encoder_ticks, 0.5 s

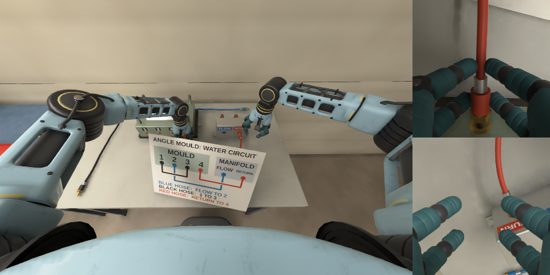R joints 87 46 -101 92 87 -76 -19, 506 -219 1016, 0 0 -100, 41 91 0, 35, tips 19 -25 131, 19 26 131, -19 26 131, -19 -26 131. L joints 86 16 -122 66 104 -61 -42, 521 113 915, -7 0 -100, -2 100 0, 5, tips 18 10 132, 19 -11 131, -19 -15 130, -19 14 130. Torso joints 839. Base. Head 0 56. Camera 127 -1 1527, 56 0 -83, 0 -100 0
3038,2572,894,3098,3042,1179,1831,35,19,-25,131,19,26,131,-19,26,131,-19,-26,131,3024,2233,660,2801,3233,1358,1565,5,18,10,132,19,-11,131,-19,-15,130,-19,14,130,839,0,0,2048,2048,2684

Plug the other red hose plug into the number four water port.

3035,2566,894,3086,3045,1179,1825,35,19,-25,131,19,26,131,-19,25,131,-19,-26,131,2994,2192,684,2687,3253,1328,1499,0,19,-22,110,19,32,97,-19,26,101,-19,-27,100,839,0,0,2048,2047,2683
